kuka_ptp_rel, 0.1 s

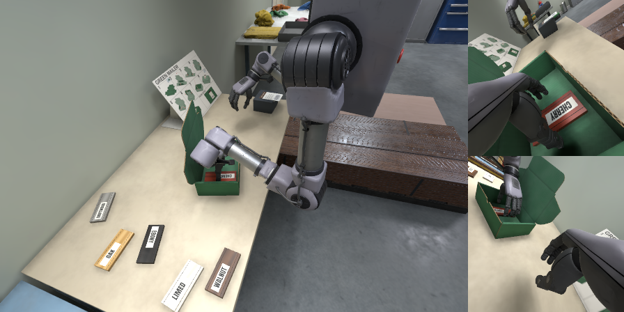R joints 4 1 119 40 -93 -46, 450 -151 133, 9 15 -98, 49 85 17, 31, tips 14 24 124, 23 70 125, 5 70 125, -13 71 121, -33 70 110. L joints -11 0 120 32 -89 -55, 355 178 39, 0 0 -100, -49 87 0, 85, tips 15 3 125, 25 -97 126, 5 -97 126, -15 -97 122, -38 -96 107. Torso joints 494. Base. Camera -71 652 714, 43 -59 -68, -84 -53 -7

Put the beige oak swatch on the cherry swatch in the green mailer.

R: GRIP(30.8)
L: PTP_REL {A1 0.58, A2 0.02, A3 2.71, A4 0.13, A5 -2.78, A6 1.77}
L: GRIP(84.8)
